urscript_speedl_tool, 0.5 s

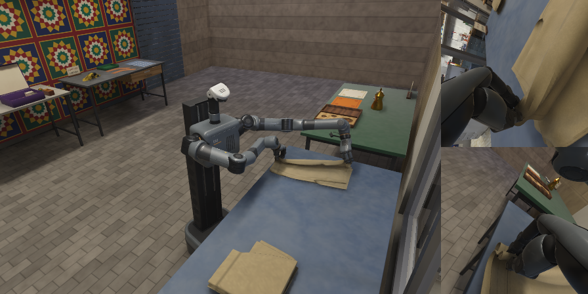R 338 1012 1617, 7 99 9, 64 -12 76, 0, tips 15 36 124, 24 53 125, 6 54 125, -13 50 122. L 750 987 1500, 36 91 -19, 45 0 89, 0, tips 16 -38 123, 24 -52 125, 6 -51 125, -13 -48 121. Base. Camera 1071, -2 49 87, 100 5 0

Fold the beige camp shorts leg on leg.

speedl(in_tool([-0.008, -0.058, -0.085, 0.00, 0.00, 0.00]), a=5) # right
rq_move(255) # right
set_thumb([0.000, 0.000, 0.000]) # right
set_index([0.000, 0.000, 0.000]) # right
set_middle([0.000, 0.000, 0.000]) # right
set_ring([0.000, 0.000, 0.000]) # right
speedl(in_tool([-0.050, -0.125, -0.132, 0.00, 0.00, 0.00]), a=5) # left
rq_move(255) # left
set_thumb([0.000, 0.000, 0.000]) # left
set_index([0.000, 0.000, 0.000]) # left
set_middle([0.000, 0.000, 0.000]) # left
set_ring([0.000, 0.000, 0.000]) # left
set_base([0.000, 0.000, 0.000])
